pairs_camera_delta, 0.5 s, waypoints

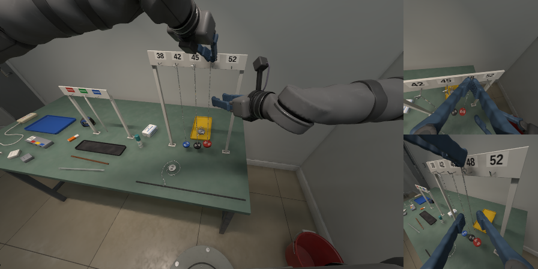R 67 -121 470, -47 -29 84, 86 -35 36, 30. L 29 -252 428, 38 -10 92, 89 32 -34, 0. Camera 631, 0 -72 -69

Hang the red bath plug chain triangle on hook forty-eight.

R: position x=+0 y=+0 z=+0 | L: position x=+0 y=-1 z=+1
